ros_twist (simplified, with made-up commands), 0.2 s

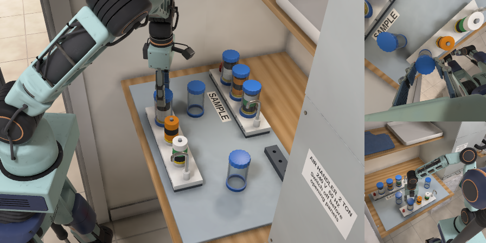R 320 320 158, 0 0 -100, -10 -100 0, 56. Base. Camera 430 -692 989, -4 73 -68, 100 6 1

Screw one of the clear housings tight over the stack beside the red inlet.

twist: {linear: {x: 0.000, y: 0.000, z: -0.002}, angular: {x: 0.00, y: 0.00, z: -2.07}}
gripper: {position: 0.051}
cmd_vel: {linear: {x: 0.000, y: 0.000}, angular: {z: 0.00}}
